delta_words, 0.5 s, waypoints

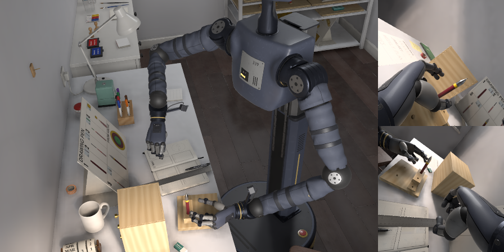R -177 1118 1229, -1 99 -10, -8 -10 -99, 12, tips 17 27 107, 17 66 108, 6 43 74, -10 40 66, -21 39 59. L -45 1175 1001, -91 -5 42, 41 4 91, 59, tips 15 -10 125, 24 -84 126, 7 -84 126, -10 -41 66, -21 -39 59. Base. Camera 1268, -4 62 78, 100 6 0

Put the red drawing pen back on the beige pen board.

R near 1 tipaway 0 open 1t500500501i500500500m500500499r500500500l500500500 L right 76 up 62 near 34 tipaway 0 open 11t500506500i500495499m499495499r500500500l501500499 B500500500
